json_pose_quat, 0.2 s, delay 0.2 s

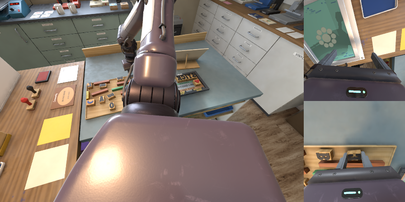R 233 -673 885, 0 1 -100, -89 -45 0, 41. L 507 70 1037, 0 0 -100, 0 -100 0, 110. Base. Head -85 53. Camera 61 -77 1424, 5 -59 -80, -100 -9 0
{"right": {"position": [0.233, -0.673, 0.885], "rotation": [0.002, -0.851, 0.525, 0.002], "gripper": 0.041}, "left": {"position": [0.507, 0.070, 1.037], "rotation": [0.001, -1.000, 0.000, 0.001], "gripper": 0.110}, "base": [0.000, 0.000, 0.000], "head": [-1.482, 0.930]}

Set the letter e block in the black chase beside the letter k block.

{"right": {"position": [0.227, -0.674, 0.920], "rotation": [0.001, -0.860, 0.510, 0.002], "gripper": 0.035}, "left": {"rotation": [0.001, -1.000, 0.000, 0.000]}, "head": [-1.480, 0.930]}
